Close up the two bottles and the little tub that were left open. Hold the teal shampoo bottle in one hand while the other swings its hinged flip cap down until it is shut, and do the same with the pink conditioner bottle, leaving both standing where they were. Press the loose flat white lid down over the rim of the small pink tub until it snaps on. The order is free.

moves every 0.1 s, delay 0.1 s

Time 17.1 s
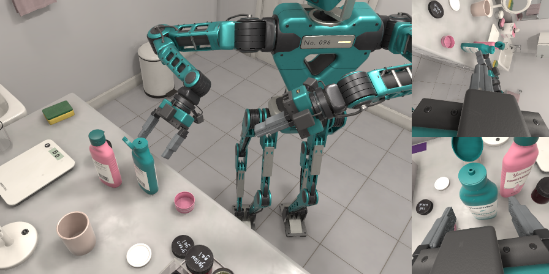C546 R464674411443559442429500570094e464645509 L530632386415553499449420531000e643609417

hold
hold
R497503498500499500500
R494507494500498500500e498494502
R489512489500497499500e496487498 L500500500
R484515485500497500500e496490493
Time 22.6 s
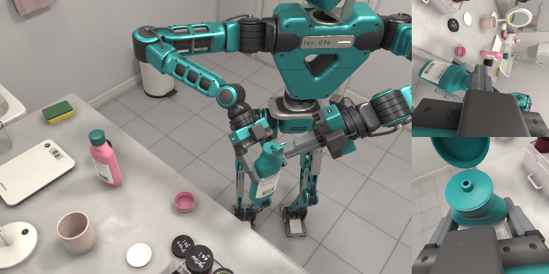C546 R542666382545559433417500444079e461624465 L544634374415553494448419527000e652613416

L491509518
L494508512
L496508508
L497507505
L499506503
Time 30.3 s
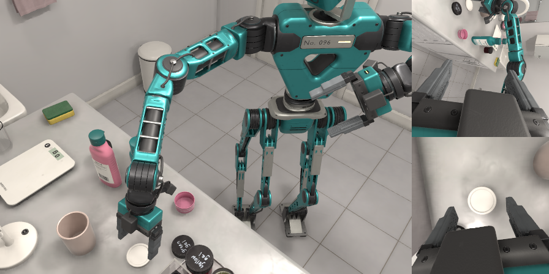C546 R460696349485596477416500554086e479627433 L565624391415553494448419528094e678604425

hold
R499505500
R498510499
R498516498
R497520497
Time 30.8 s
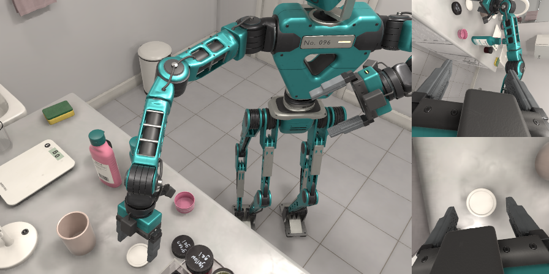C546 R459700349485596477416500555086e479629432 L565624391415553494448419528094e678604425

R497520497
R497517497
R499511498
R499506499
hold
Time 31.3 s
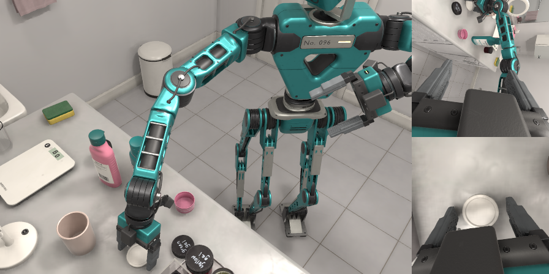C546 R458708347485596477416500555086e483635429 L565624391415553494448419528094e678604425

hold
R500500500500500500460
R500500500500500500460
R500500500500500500460
R500500500500500500460
R500500500500500500460
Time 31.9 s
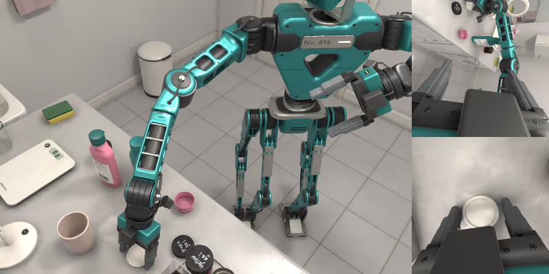C546 R458709347485596477416500555069e484635429 L565624391415553494448419528094e678604425

R500500500500500500490
R500500500500500500490
R500500500500500500490
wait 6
R501500499
hold
hold
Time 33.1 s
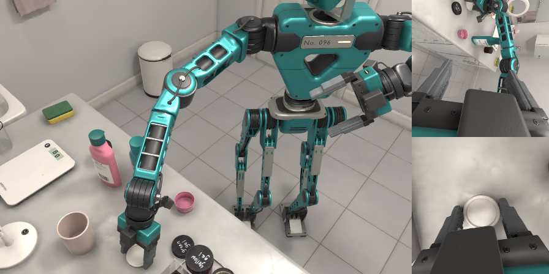C546 R458709347485596477416500555065e484635428 L565624391415553494448419528094e678604425

hold
R500496501
R501491503
R506486509
R513484516e479478519
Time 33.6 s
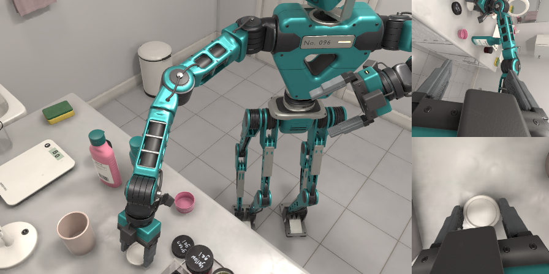C546 R459706348485596477416500555065e483634430 L565624391415553494448419528094e678604425

R520483527e474477529 Le500500500
R526485536
R530486541
R531486542
R531487542
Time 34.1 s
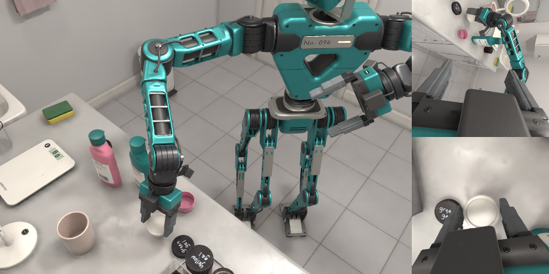C546 R472697366485596476416500555065e469624446 L565624391415553494448419528094e678604425

R530488541
R524490533
R518493525
R511496515
R505498506
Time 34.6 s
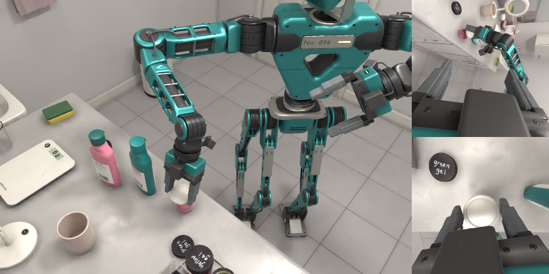C546 R485692384485596476416500555065e462624461 L565624391415553494448419528094e678604425

hold
hold
hold
R500503501
R500508501
R500513502
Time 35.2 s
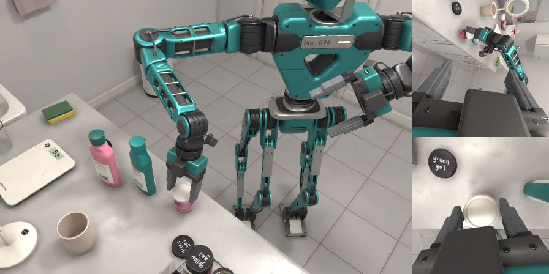C546 R486692385485596477416500555065e462624462 L565624391415553494448419528094e678604425

R500516502
R500517502
R499516501
R500513501
R500511500
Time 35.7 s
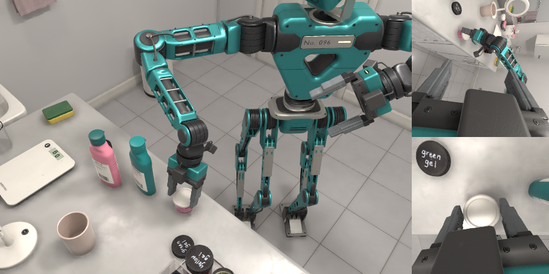C546 R486700386485596477416500555065e462626461 L565624391415553494448419528094e678604425

R500509500
R500508500
R500510500
hold
R500510499
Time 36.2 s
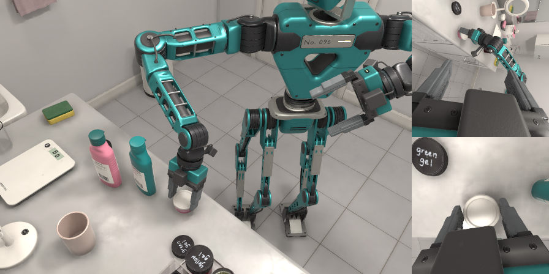C546 R486703386484596476416500555065e462626460 L566624392415553494448419528094e678604425

hold
R500507500
R500505500
R500501500
R500498500
R500496500
R500494500
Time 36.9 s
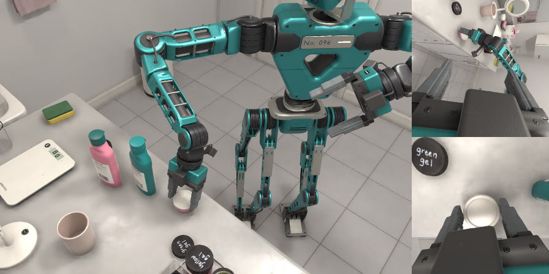C546 R486703386485596477416500555065e462626461 L565625391415553494448419528094e678604425

hold
hold
hold
R500501500
R500503500e502496498
R500504500
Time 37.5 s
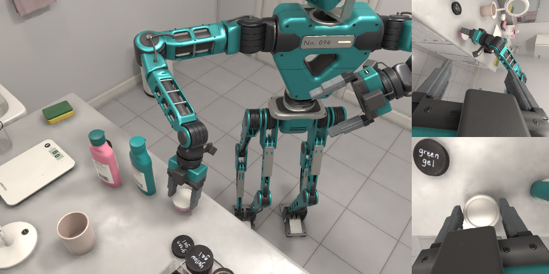C546 R486701386485596477416500555065e462626461 L565624391415553494448419528094e678604425

R500504499
hold
R500502500
hold
hold
R500502500500500500519
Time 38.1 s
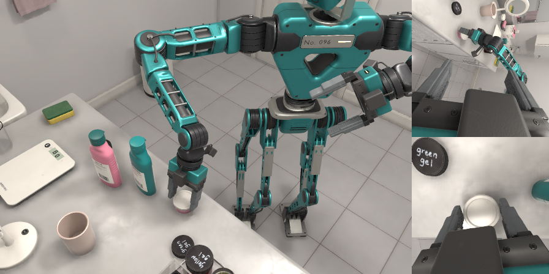C546 R486703386485596477416500555065e462625460 L565624391415553494448419528094e678604425

hold
hold
hold
R500499500
hold
R500498500
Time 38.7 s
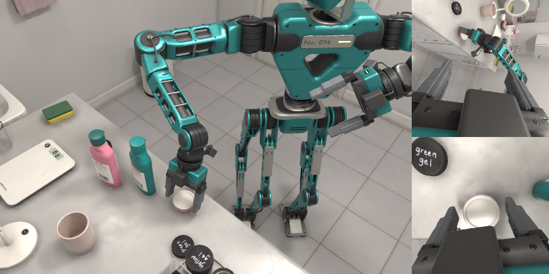C546 R486703386485596477416500555084e462625460 L565624391415553494448419528094e678604425

R501495501
R504488502
R507478503
R512471501
R516467499
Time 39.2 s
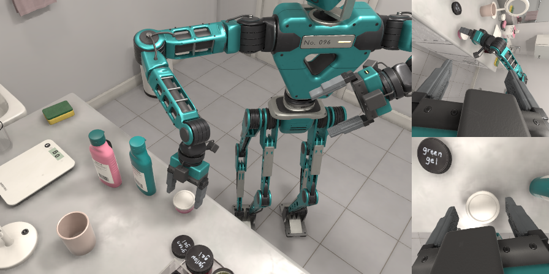C546 R487697387485596476416500555084e462625462 L565624391415553494448419528094e678604425

R516470498501500500500
R514479497
R509488497
hold
R500499500
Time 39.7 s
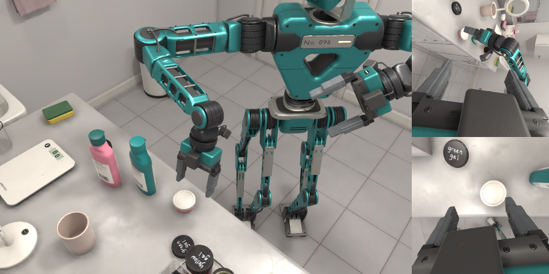C546 R495684386485596477416500555084e463622459 L565624391415553494448419528094e678604425

R500500500
hold
hold
hold
hold
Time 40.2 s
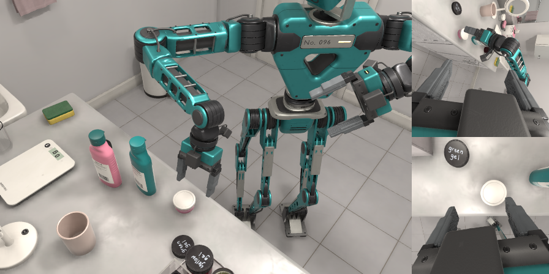C546 R495684385485596477416500555084e463622459 L565624391415553494448419528094e678604425

hold
hold
hold
hold
hold
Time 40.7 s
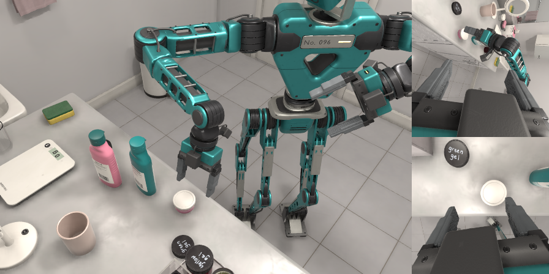C546 R495684385485596477416500555084e463622459 L565624391415553494448419528094e678604425

done
